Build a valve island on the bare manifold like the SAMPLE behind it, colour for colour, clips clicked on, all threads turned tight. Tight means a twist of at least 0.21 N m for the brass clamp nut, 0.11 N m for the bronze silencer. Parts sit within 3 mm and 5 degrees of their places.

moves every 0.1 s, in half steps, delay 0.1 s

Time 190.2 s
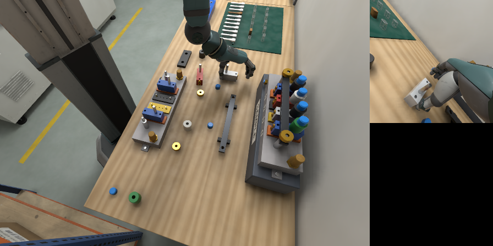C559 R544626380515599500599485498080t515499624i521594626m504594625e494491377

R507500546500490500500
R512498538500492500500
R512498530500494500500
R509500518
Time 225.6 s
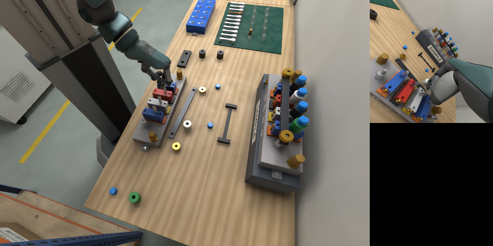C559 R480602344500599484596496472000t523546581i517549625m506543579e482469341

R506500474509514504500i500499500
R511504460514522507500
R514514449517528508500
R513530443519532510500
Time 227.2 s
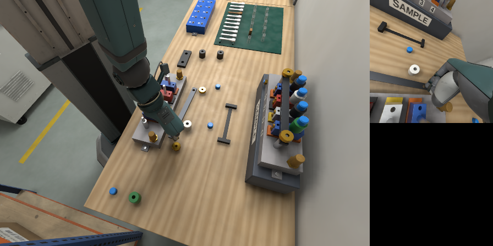C559 R486624317486597521567525430000t521544580i517548625m506544575e472478323

R498512499
R498522499500500500500
R498522499
R500516498
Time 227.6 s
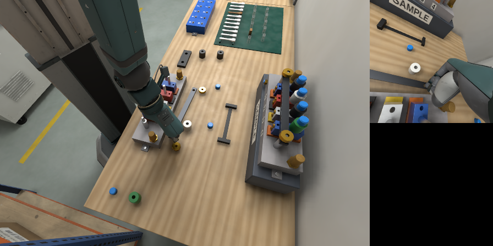C559 R486627317486597521567525430000t521544580i517548625m506544575e472481323

R500512500
R500510500
R500508500
Ri499502501
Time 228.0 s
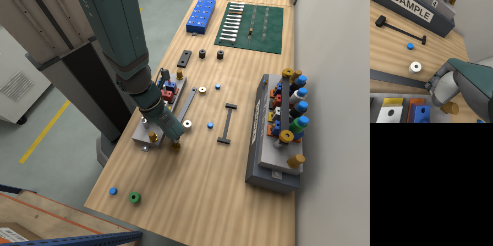C559 R486629317486597520567525430000t521544580i518545623m506544575e473483323

Ri499504501
hold
Ri499503501
R506504499i499504501
R516504496500498500500
R523504494500496500500
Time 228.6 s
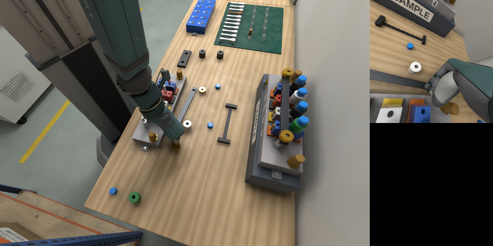C559 R487629316486597521568525431000t521544580i518544623m506544575e473483323

R523500494i499505502
R523500494500498500500
R523500492500498500500i499506502
R523500492500498500500i499507502
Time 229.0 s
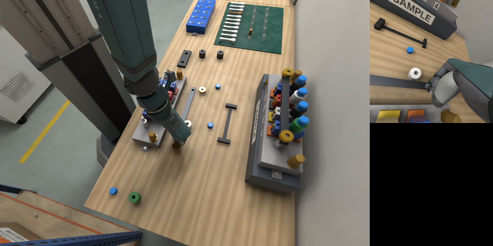C559 R491629316485597520569525432000t521544580i518545624m506544575e474483324

R523500492500498500500i499507502
R523502494500498500500i499507502
R521500495
R514490497500498500500i498507502
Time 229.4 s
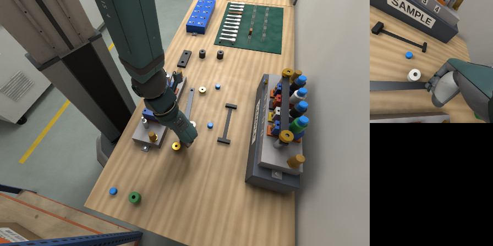C559 R496629314485597520570525433000t521544580i517547624m506544575e475483325

R505478497
R502462500i499505501
R498452500i500499500
R500450500i501497499
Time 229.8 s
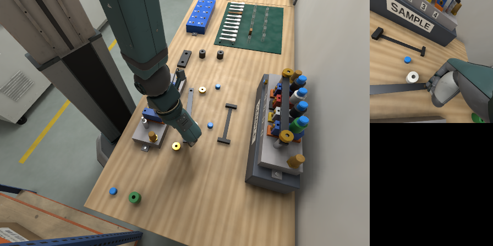C559 R497623314485597520570525433000t521544580i517551626m506544575e474476326

R500458500i500497499
R500476500
Ri500499500
hold
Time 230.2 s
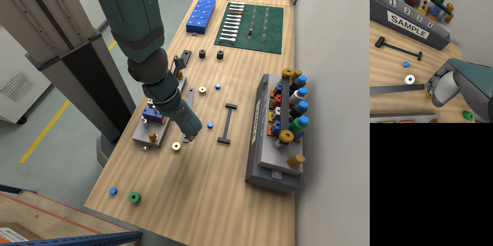C559 R497616314485597520570525433000t521544580i517548625m506544574e473471327

R500500500
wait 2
Rt500500502i499503501
Rt500499515i498517504
Rt497483537i497536504
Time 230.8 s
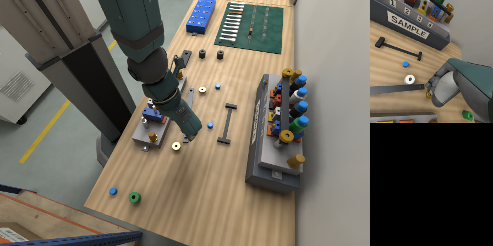C559 R497616314484597520570525433000t521544590i516558627m506544575e473471327

Rt495455541i499545500
Rt495447525i500540496
Rt498465507
Rt499483498
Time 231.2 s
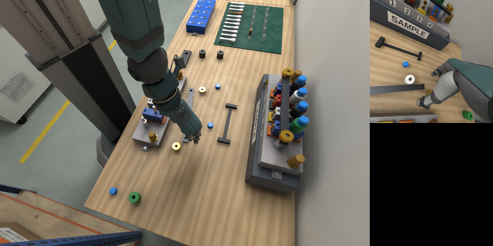C559 R497616314484597520570525433065t516493625i515602625m506544575e473471327

Rt500493498
hold
hold
hold
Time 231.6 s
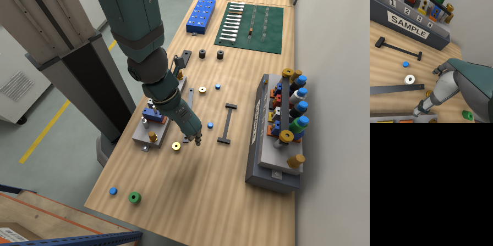C559 R497616314484597520570525433071t515488623i515603624m506544575e473471327

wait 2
R500500502t500502501i500498501
R502498510496494499500t500517502i500487501
R502496518493486496500i500488501
R503492530488480495500i500489500
R504492540486474495500t500508499i500490499
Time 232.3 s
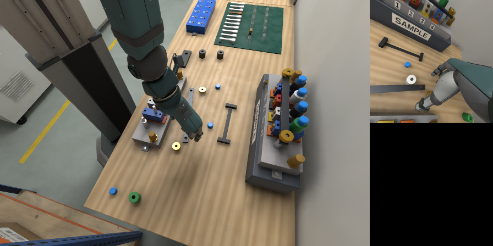C559 R498616316485598516575521437049t515503625i515591626m506544575e475470329

R505490546484470494500t500509499i500490499
R506490548482468494500t500511500i500489500
R506490548482468492500t500511500i500488500
R506492548483470492500t500510500i500490500
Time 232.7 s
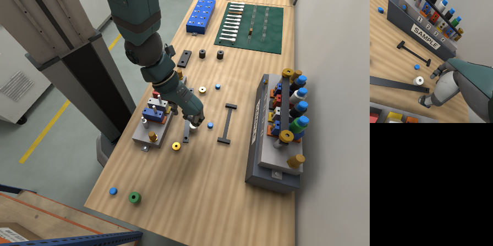C559 R499613325488599501588511453032t515514625i515578625m506544575e479470335

R506492548484470494500t500508500i500495500
R505494546482470494500t500502499i500496499
R505508544483472492500t501515496i502482495m500500498
R504526540486476493500t500504499i500495499m500500499
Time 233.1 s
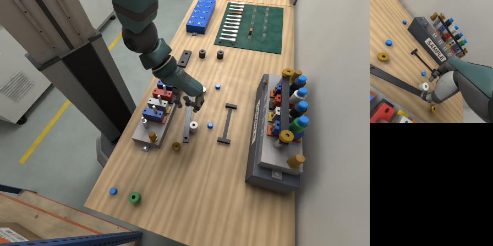C559 R500612333494599486596502473019t515523624i515569625m506543574e483472341

R503540528489482497500t501517496i502486496m500500498
R502548516493488498500t499494502i499510503m500500501
R501548512495494497500
R502540508497496497500
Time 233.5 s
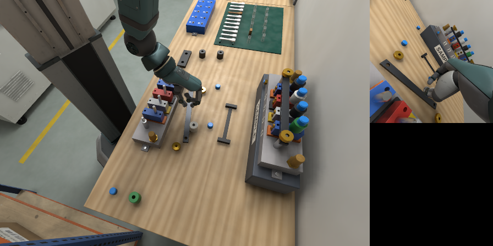C559 R501622338500598478599497485012t515528624i516566625m506543574e486484344

R501522506
R500508502
hold
hold
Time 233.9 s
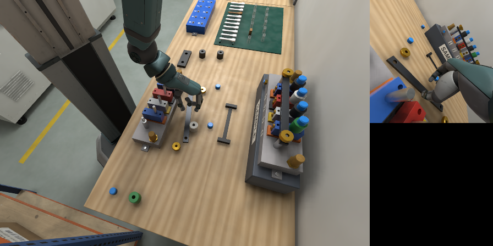C559 R501625339501597478599496486018t515524624i515570626m506543574e487487344

hold
R500502500
R500506500
R500510500
R500512500
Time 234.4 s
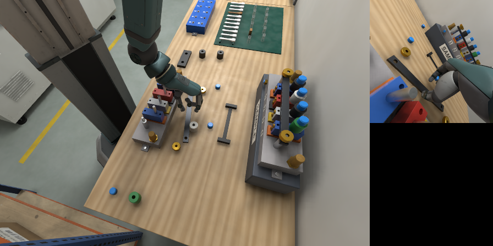C559 R501626339500597478599496486018t515524624i515570626m506543574e487488344

R500512500
R499512502
R499510502
R500510500
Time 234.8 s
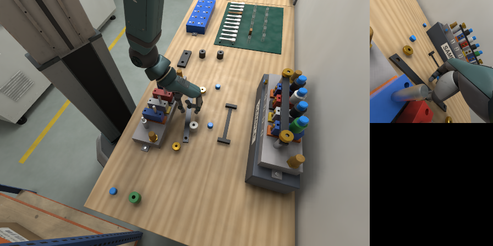C559 R501629339501597478599496486018t515524624i515570626m506543574e487491345

R500512500
R500510500
R500500500
hold
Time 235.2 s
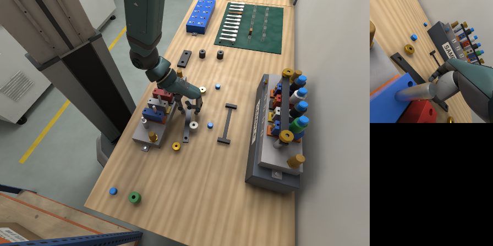C559 R501629339500598478599497486018t515524624i515570626m506543574e487492344

Rt501499500
hold
hold
hold
Rt501503501i500496500
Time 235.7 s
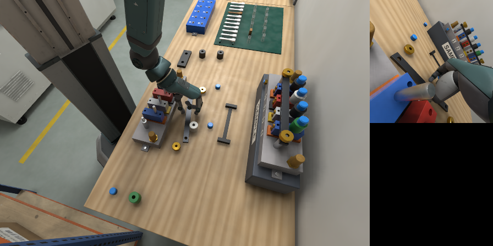C559 R501629339500597478599496486018t515524624i515570626m506543574e487492344

R500502500t501504500i500495500
Rt501505500i500494500
Rt501506500i500494500
Rt500505500i500494500
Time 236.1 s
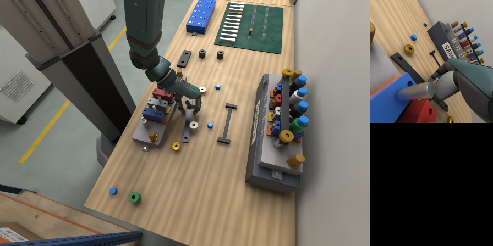C559 R501629339500598478599497486012t515526625i516564626m506543574e487492344

Rt500506500i500494500
Rt500506500i500494500
Rt501504500i501494500
Rt501508498i501493498
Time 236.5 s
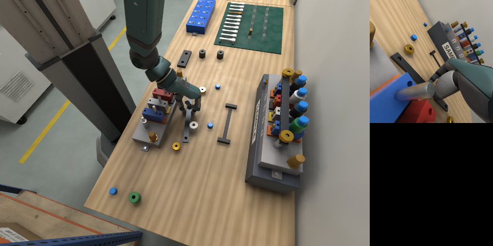C559 R501629339500598478599497486007t514529625i516559627m506543574e487491344

Rt502517494i503485493m500500497
Rt503525490i504478489
Rt503525491i504478490m500500497
Rt503524492i503480491m500500497
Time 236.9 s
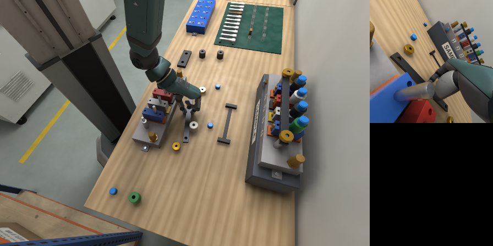C559 R501629339501597478599496486003t514532624i517556625m506543571e487491344

Rt502517495i501485494m500500497
Ri502488495m500500497
Rt503514495i502487494m500500497
Rt504515495i503486494m500500497
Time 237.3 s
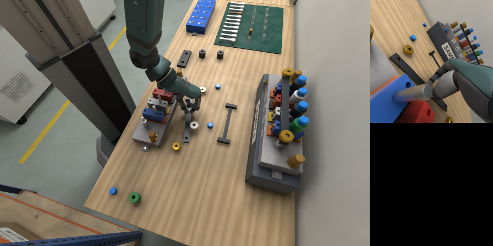C559 R501629339501597478599496486000t514536623i517553624m506544567e487491344

R504508501500498502500t503516494i502485493m500500497
R512508499t503517494i502484493m500501498
R516508500500498500500t503518493i502484492m500501498
R518508498t504520492i502484492
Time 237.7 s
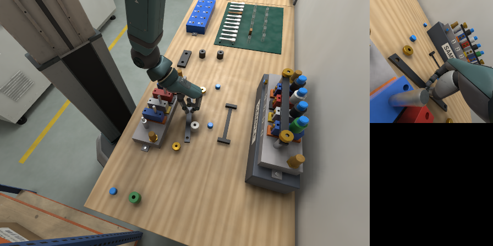C559 R503628339500598478599497486000t515534624i521549623m506545564e487490345

R515510500500498500500
hold
hold
hold
R504490499t505520492i502489494
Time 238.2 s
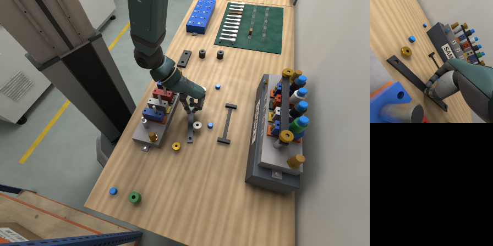C559 R504629339500598478599497487000t512533624i517549623m506545563e487490345

R504472499t504510497i500500499m500500502
R504462499t502492500i498518503m500499507
R500462502t502483502i497525504m500499509
R499476502
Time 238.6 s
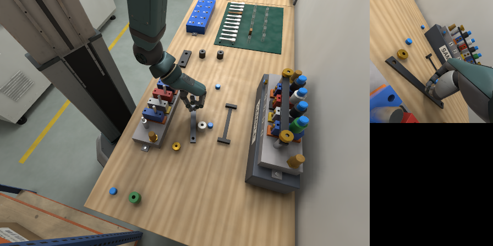C559 R504623339500597478599497487001t515534623i516557624m506544568e487484345

Rm500499503
Ri500503500m500500502
hold
hold
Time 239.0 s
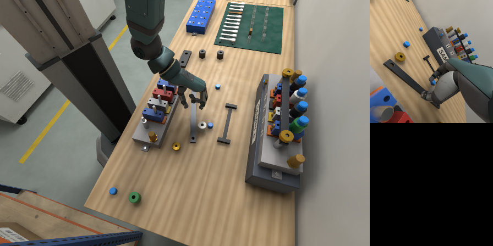C559 R504621339501597478599497487022t515521624i515572625m506543574e487483346

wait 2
Rt500496501i500505501
Rt500486502i500516502
Rt500476501i500526500
Rt500473498i500526497
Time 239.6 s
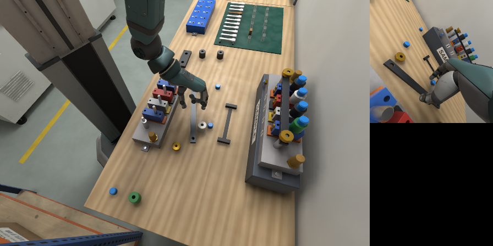C559 R504621339501597478599497487044t515507626i515589627m506544574e487483346

Rt500480497
hold
hold
hold
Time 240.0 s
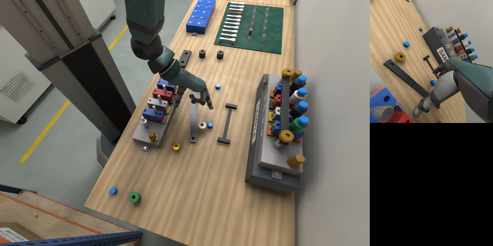C559 R504621339501597478599497487071t515488623i515605624m506544574e487483346

Rt500510501i500495501
Rt500516501i500488502
Rt500515498i500487501
Rt500512492i500488494
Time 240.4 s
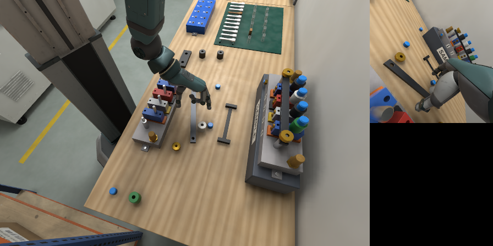C559 R504621339501597478599497487051t515502624i515594626m506544574e487483346

Rt501513484i500490489
Rt501510485i501489483
Rt501511490i501490488
Rt501510496i502490493
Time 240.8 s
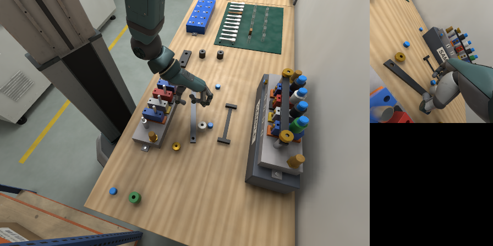C559 R504621339501597478599497487026t517519607i516576608m506544574e487483346

Rt500503499i500498498
Rt500508498i501491497m500500498
Rt500501500i500496500m500500501
Rm500500501
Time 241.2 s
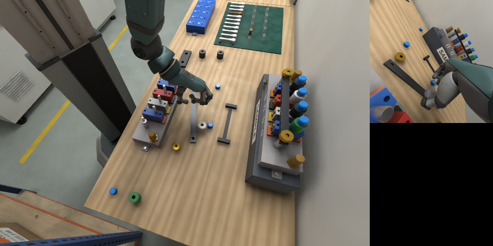C559 R504621339501597478599497487016t517525606i517569607m506543574e487483346

Rt500499500
Rt500507498i501492497m500500498
Rt500501500i500500501m499500500
Rm500500501
